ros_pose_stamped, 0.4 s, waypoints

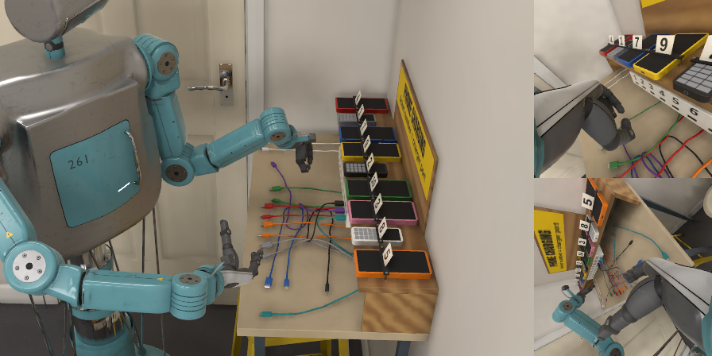R 433 124 200, -59 78 21, 35 48 -80, 96, tips 15 -12 123, 21 106 124, 4 106 125. L 279 549 112, 27 14 -95, 47 -88 0, 5, tips 18 -32 107, 18 -62 108, 6 -43 74. Base. Camera 1174 -621 1072, -55 62 -56, 74 67 0
right_pose: {position: {x: 0.4333, y: 0.1244, z: 0.2004}, orientation: {x: -0.509, y: -0.372, z: 0.016, w: 0.776}}
right_gripper: {position: 0.0960}
right_thumb: {thumb_x: 0.0151, thumb_y: -0.0120, thumb_z: 0.1231}
right_index: {index_x: 0.0212, index_y: 0.1056, index_z: 0.1242}
right_middle: {middle_x: 0.0041, middle_y: 0.1063, middle_z: 0.1253}
left_pose: {position: {x: 0.2794, y: 0.5486, z: 0.1125}, orientation: {x: -0.958, y: -0.241, z: -0.150, w: 0.038}}
left_gripper: {position: 0.0052}
left_thumb: {thumb_x: 0.0175, thumb_y: -0.0322, thumb_z: 0.1066}
left_index: {index_x: 0.0181, index_y: -0.0618, index_z: 0.1078}
left_middle: {middle_x: 0.0061, middle_y: -0.0430, middle_z: 0.0739}
base: {forward: 0.0000, left: 0.0000, turn_left: 0.000}

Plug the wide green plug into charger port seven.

right_pose: {position: {x: 0.4321, y: 0.1248, z: 0.2011}, orientation: {x: -0.512, y: -0.373, z: 0.018, w: 0.773}}
right_thumb: {thumb_x: 0.0150, thumb_y: -0.0120, thumb_z: 0.1231}
left_pose: {position: {x: 0.2618, y: 0.5465, z: 0.1109}, orientation: {x: -0.988, y: -0.022, z: -0.155, w: 0.005}}
left_gripper: {position: 0.0077}
left_thumb: {thumb_x: 0.0176, thumb_y: -0.0309, thumb_z: 0.1067}
left_index: {index_x: 0.0181, index_y: -0.0629, index_z: 0.1078}
left_middle: {middle_x: 0.0061, middle_y: -0.0431, middle_z: 0.0735}
base: {forward: 0.0002, left: -0.0003, turn_left: 0.000}
